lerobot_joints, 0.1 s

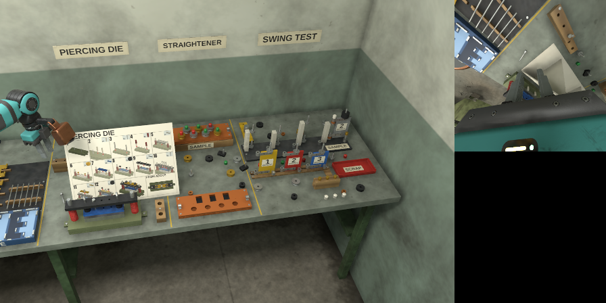R joints 33 9 83 -8 86 82, 626 -412 216, -7 -13 -99, 90 -43 0, 28. Base. Camera -640 -883 1300, 73 -13 -67, -15 -99 3
{"j1.pos": 33.5, "j2.pos": 9.4, "j3.pos": 83.1, "j4.pos": -8.3, "j5.pos": 86.4, "j6.pos": 82.3, "grip.pos": 25, "forward.pos": 0.0, "left.pos": 0.0, "turn_left.pos": 0.0}

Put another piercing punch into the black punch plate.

{"j1.pos": 32.1, "j2.pos": 9.9, "j3.pos": 86.5, "j4.pos": -14.1, "j5.pos": 85.0, "j6.pos": 95.7, "grip.pos": 25, "forward.pos": 0.0, "left.pos": 0.2, "turn_left.pos": 0.0}
